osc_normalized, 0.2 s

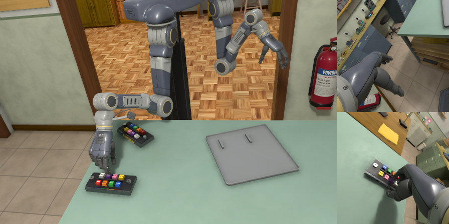R 200 -666 55, 0 0 -100, 51 -86 0, 20, tips 15 23 124, 15 72 126, 6 43 74, -10 40 66, -22 39 60. L 371 200 138, 0 0 -100, -100 0 0, 96, tips 15 12 123, 21 -106 124, 4 -106 125, -13 -107 122, -28 -104 102. Base. Camera 940 -1014 775, -62 56 -55, 72 68 -12

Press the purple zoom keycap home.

[-0.032, -0.015, -0.055, 0.012, 0.007, 0.000, 0.59, 0.000, 0.000, 0.000, 0.002, -0.008, 0.000, 0.000, 0.000, 0.000, 0.000, 0.000, 0.000, 0.000, 0.000, 0.000, 0.000, 0.000, 0.000, 0.000, 0.000, 0.000, -1.00, 0.000, 0.000, 0.000, 0.000, 0.000, 0.000, 0.000, 0.000, 0.000, 0.000, 0.000, 0.000, 0.000, 0.000, 0.000, 0.000, 0.000, 0.000]
